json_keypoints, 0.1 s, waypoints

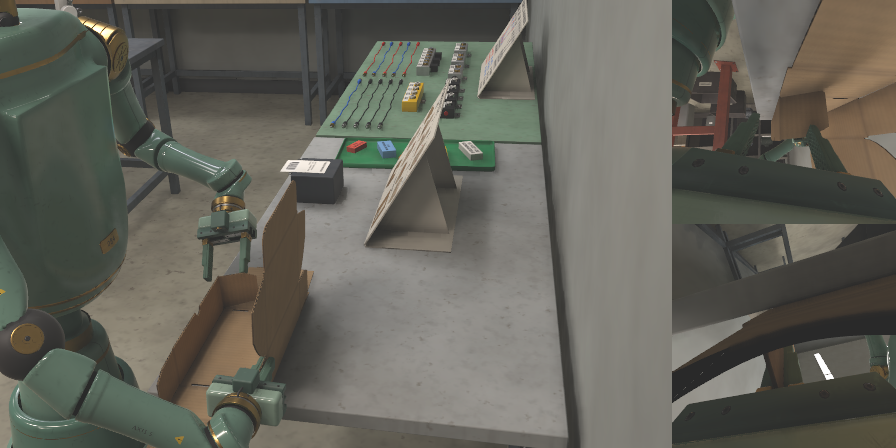R 460 -123 58, 0 100 -8, -100 0 3, 3. L 296 146 63, 17 -79 -59, 97 4 22, 66. Base. Camera 806 -1052 805, -21 87 -45, 98 21 -4
{"right": {"points": [459.7, -242.7, 68.2, 471.1, -123.2, 57.7, 448.4, -123.1, 58.5]}, "left": {"points": [275.6, 240.8, 133.0, 338.0, 147.6, 72.3, 254.3, 143.8, 53.0]}, "base": [0.0, 0.0, 0.000]}

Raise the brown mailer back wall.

{"right": {"points": [459.3, -241.6, 68.2, 470.2, -122.1, 57.9, 450.0, -121.9, 58.3]}, "left": {"points": [270.3, 244.4, 133.4, 330.1, 151.2, 71.6, 250.3, 147.8, 53.8]}, "base": [0.2, -0.1, 0.000]}
